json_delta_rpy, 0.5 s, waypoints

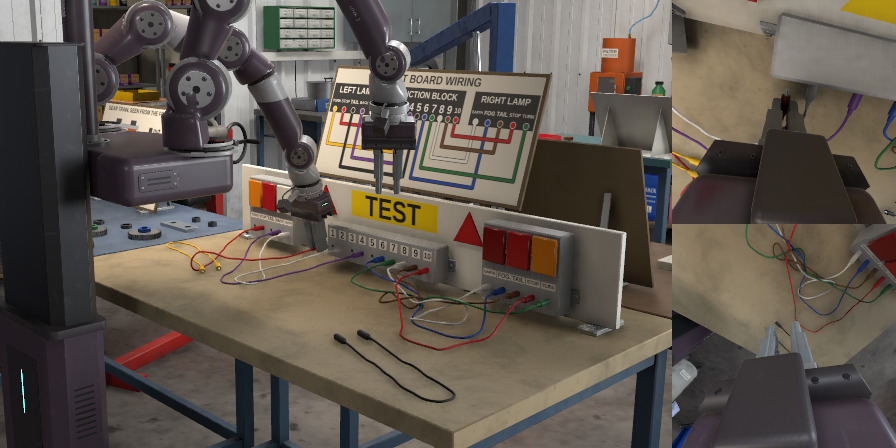R 332 -378 262, 10 10 -99, 70 -71 0, 21. L 497 -11 59, 24 0 -97, -1 -100 0, 11. Base. Camera -802 -1442 530, 67 71 -21, 73 -69 0

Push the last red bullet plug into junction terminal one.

{"right": {"position": {"x": 0.2, "y": 0.0, "z": -0.1}}, "left": {"position": {"x": 23.0, "y": -0.5, "z": 1.9}, "rotation": {"roll": -0.1, "pitch": -0.1, "yaw": 0.0}, "grip": 0.00}, "base": {"forward": 0.1, "left": 0.0, "turn_left": 0.0}}
